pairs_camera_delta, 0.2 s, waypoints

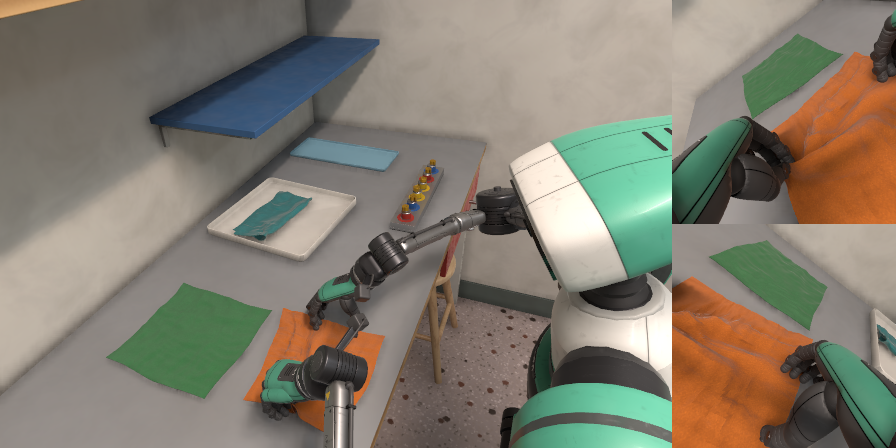R -2 218 1001, 2 88 47, -94 -15 32, 68, tips 15 5 124, 21 88 125, 4 88 125, -13 89 122, -28 90 109. L -71 311 839, 5 75 66, 89 27 -38, 0, tips 15 -52 119, 22 -59 125, 4 -56 125, -12 -52 122, -28 -54 109. Base. Camera 760, -5 -83 -56

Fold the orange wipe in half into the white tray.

R: position x=+2 y=+5 z=+2 rotation rx=+0.0 ry=+0.1 rz=+0.2 grip=-20 thumb thumb_x=+1 thumb_y=+21 thumb_z=-1 index index_x=+0 index_y=-11 index_z=+0 middle middle_x=+0 middle_y=-6 middle_z=-1 ring ring_x=+0 ring_y=-7 ring_z=+0 little little_x=+0 little_y=-6 little_z=+0 | L: position x=+0 y=+0 z=+0 rotation rx=-0.2 ry=+0.1 rz=-0.2 thumb thumb_x=+8 thumb_y=-34 thumb_z=-26 index index_x=-3 index_y=+28 index_z=-14 middle middle_x=+1 middle_y=+14 middle_z=-7 ring ring_x=+0 ring_y=+0 ring_z=+0 little little_x=+0 little_y=-1 little_z=+0 | base forward=+0 left=+0 turn_left=+0.0
